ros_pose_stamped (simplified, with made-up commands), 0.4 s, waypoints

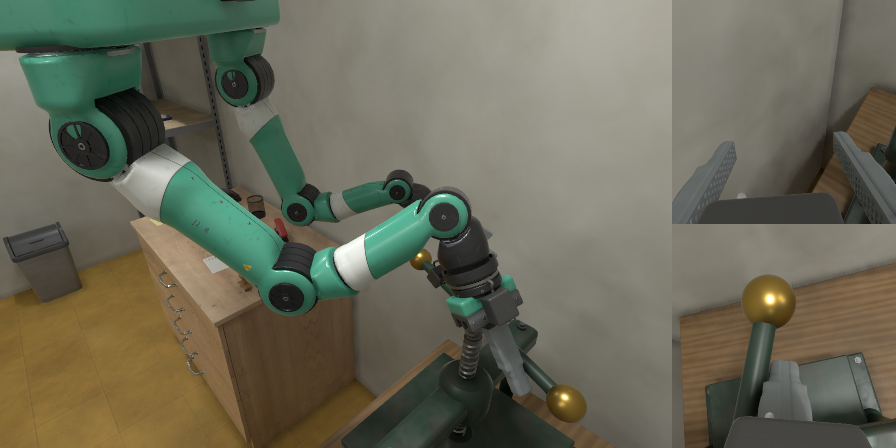R 524 -221 1234, 45 -31 -84, -78 -60 -19, 0. L 534 200 1190, 84 0 -54, 0 -100 0, 80. Base. Camera 391 -606 1671, -22 85 -48, 97 23 -5
right_pose: {position: {x: 0.5242, y: -0.2214, z: 1.2337}, orientation: {x: 0.848, y: -0.448, z: 0.282, w: 0.034}}
right_gripper: {position: 0.0000}
left_pose: {position: {x: 0.5338, y: 0.1996, z: 1.1898}, orientation: {x: -0.876, y: 0.000, z: -0.482, w: 0.000}}
left_gripper: {position: 0.0800}
base: {forward: 0.0000, left: 0.0000, turn_left: 0.000}

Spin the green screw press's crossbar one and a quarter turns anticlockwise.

right_pose: {position: {x: 0.5950, y: -0.1275, z: 1.2393}, orientation: {x: 0.883, y: -0.380, z: 0.276, w: 0.017}}
left_pose: {position: {x: 0.5351, y: 0.1996, z: 1.1902}, orientation: {x: -0.876, y: 0.000, z: -0.482, w: 0.000}}
